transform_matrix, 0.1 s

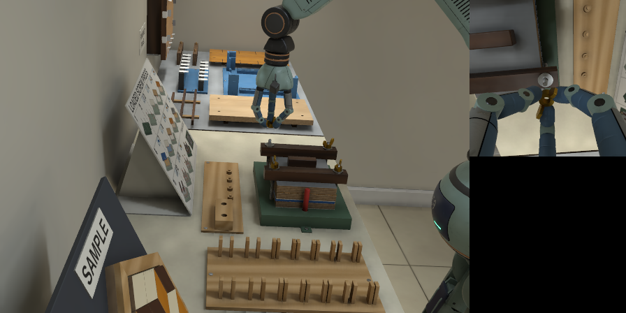R 507 -168 171, 1 0 -100, 89 -46 1, 13, tips 0 -16 146, 12 7 146, -13 7 145. Base. Camera 471 1237 671, 8 -92 -40, -99 -11 7
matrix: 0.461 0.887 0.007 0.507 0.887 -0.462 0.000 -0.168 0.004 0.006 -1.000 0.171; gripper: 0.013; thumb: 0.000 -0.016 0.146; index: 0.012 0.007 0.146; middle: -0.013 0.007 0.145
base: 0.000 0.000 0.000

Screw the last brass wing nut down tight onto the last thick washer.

matrix: 0.485 0.874 0.007 0.504 0.874 -0.485 -0.003 -0.172 0.001 0.007 -1.000 0.164; gripper: 0.000; thumb: 0.000 -0.008 0.143; index: 0.006 0.000 0.142; middle: -0.006 0.000 0.141
